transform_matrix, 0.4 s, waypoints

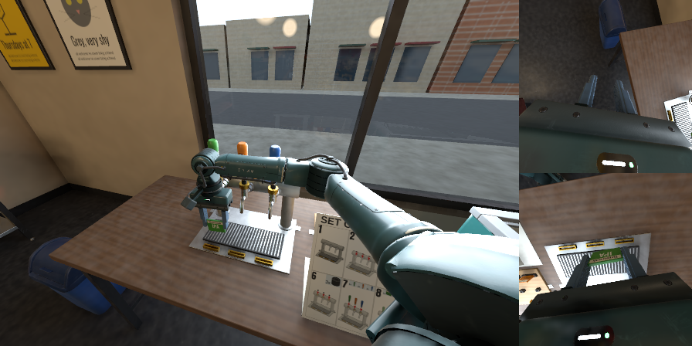R 516 -116 193, -6 3 -100, 64 77 -1, 55. L 499 402 386, 51 19 -84, 33 -94 -1, 32. Base. Head -29 30. Camera 108 -44 606, 75 -42 -51, -49 -87 0
right matrix: -0.768 0.637 -0.062 0.516 0.636 0.771 0.034 -0.116 0.069 -0.014 -0.998 0.193; gripper: 0.055
left matrix: 0.792 0.335 0.511 0.499 0.277 -0.942 0.188 0.402 0.544 -0.007 -0.839 0.386; gripper: 0.032
base: 0.000 0.000 0.000
head: -0.515 0.531

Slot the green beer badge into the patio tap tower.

right matrix: -0.712 0.699 -0.067 0.571 0.697 0.715 0.059 -0.094 0.089 -0.005 -0.996 0.095; gripper: 0.045
left matrix: 0.792 0.334 0.511 0.499 0.277 -0.942 0.187 0.401 0.544 -0.006 -0.839 0.386
